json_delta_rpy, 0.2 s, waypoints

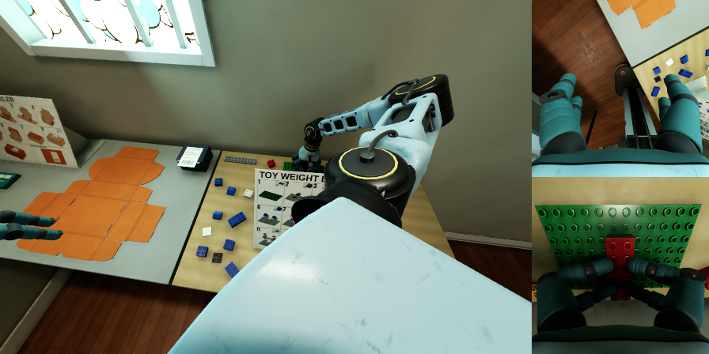R 269 -565 806, -1 5 -100, 86 50 2, 14, tips 19 -15 109, 19 15 109, -19 14 108, -19 -14 109. L 458 152 1144, 0 0 -100, 0 -100 0, 112, tips 19 66 131, 19 -66 131, -19 -66 131, -19 66 131. Base. Head -52 54. Camera 98 -59 1440, 36 -46 -81, -79 -62 0

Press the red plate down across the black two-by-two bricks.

{"right": {"position": {"x": 0.2, "y": -0.1, "z": 1.0}, "grip": 0.17, "thumb": {"thumb_x": 0.0, "thumb_y": -3.0, "thumb_z": 0.0}, "index": {"index_x": 0.0, "index_y": 3.0, "index_z": 0.0}, "middle": {"middle_x": 0.0, "middle_y": 3.0, "middle_z": 0.0}, "ring": {"ring_x": 0.0, "ring_y": -3.0, "ring_z": 0.0}}, "left": {"position": {"x": 0.0, "y": -0.1, "z": -0.2}, "rotation": {"roll": -0.1, "pitch": 0.0, "yaw": 0.0}}, "head": {"pan": 0.1, "tilt": 0.0}}
